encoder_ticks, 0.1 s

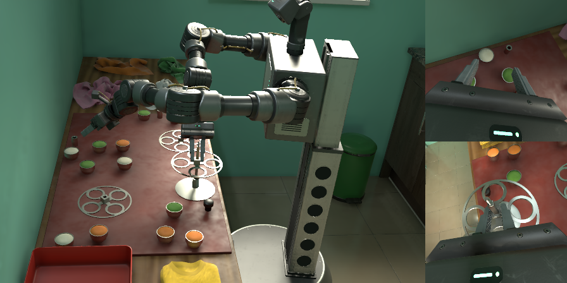R joints 101 -17 -105 91 -28 -1 -74, 365 302 140, -8 70 -71, 99 12 0, 22. L joints 99 29 -107 82 -40 -13 -62, 754 171 145, 65 -28 -71, -40 -92 0, 73. Torso joints 661. Base. Camera 322 1813 1083, 0 -87 -50, -100 -4 8
3202,1856,855,3088,1734,2038,1203,22,3174,2379,832,2978,1598,1903,1340,73,661,0,0,2048

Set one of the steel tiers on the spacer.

3150,1844,807,3071,1766,2010,1167,12,3176,2379,832,2979,1597,1902,1341,73,661,0,0,2048
